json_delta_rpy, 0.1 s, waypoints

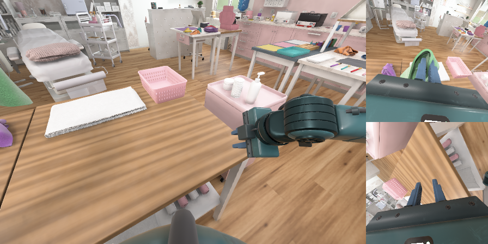R 411 -158 931, 55 20 -81, -83 0 -56, 28. L 410 465 1264, 92 25 -29, 26 -97 1, 8. Base. Head 0 40. Camera 114 0 1247, 77 0 -64, 0 -100 0

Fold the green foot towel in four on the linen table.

{"right": {"position": {"x": 0.2, "y": -0.5, "z": -0.2}}, "left": {"position": {"x": 38.6, "y": -74.8, "z": -7.4}, "rotation": {"roll": -0.5, "pitch": 1.8, "yaw": -10.3}, "grip": 0.04}, "head": {"pan": -0.4, "tilt": -0.1}}
